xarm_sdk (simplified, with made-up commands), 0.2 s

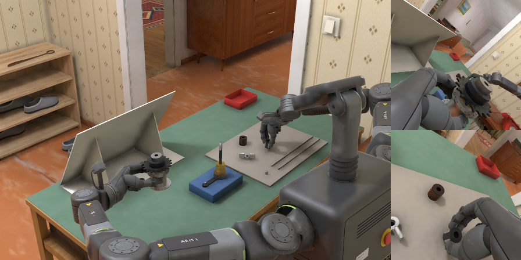R 568 -364 46, 0 0 -100, 93 -36 0, 19, tips 15 29 124, 24 63 125, 6 63 126, -10 40 61, -21 40 55. L 452 239 222, -42 -89 -15, -91 43 0, 34, tips 16 -23 124, 23 -71 125, 6 -71 125, -10 -43 56, -22 -42 51. Base. Camera -465 872 991, 67 -56 -49, -65 -76 0
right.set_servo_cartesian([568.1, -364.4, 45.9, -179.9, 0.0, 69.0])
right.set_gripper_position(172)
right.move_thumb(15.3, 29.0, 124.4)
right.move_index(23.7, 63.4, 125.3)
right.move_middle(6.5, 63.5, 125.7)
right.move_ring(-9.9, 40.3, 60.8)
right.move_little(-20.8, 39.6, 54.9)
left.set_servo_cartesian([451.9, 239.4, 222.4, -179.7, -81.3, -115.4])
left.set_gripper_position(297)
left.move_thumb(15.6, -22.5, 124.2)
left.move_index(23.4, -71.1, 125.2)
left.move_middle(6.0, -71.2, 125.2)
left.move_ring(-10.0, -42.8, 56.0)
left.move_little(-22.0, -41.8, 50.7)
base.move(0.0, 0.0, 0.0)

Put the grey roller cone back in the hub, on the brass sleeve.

right.set_servo_cartesian([567.4, -364.2, 92.0, -179.9, 0.0, 69.0])
right.set_gripper_position(41)
right.move_thumb(16.3, 43.0, 120.4)
right.move_index(22.7, 57.4, 123.2)
right.move_middle(5.5, 54.5, 122.7)
right.move_ring(-9.9, 41.3, 57.8)
right.move_little(-20.7, 39.5, 53.5)
left.set_servo_cartesian([451.1, 239.5, 224.1, -179.3, -81.3, -115.9])
left.set_gripper_position(167)
left.move_thumb(23.0, -60.8, 109.0)
left.move_index(21.5, -51.4, 119.3)
left.move_middle(5.5, -55.3, 119.5)
left.move_ring(-10.2, -43.0, 55.9)
left.move_little(-21.4, -41.4, 51.0)
base.move(-0.1, 0.1, 0.0)
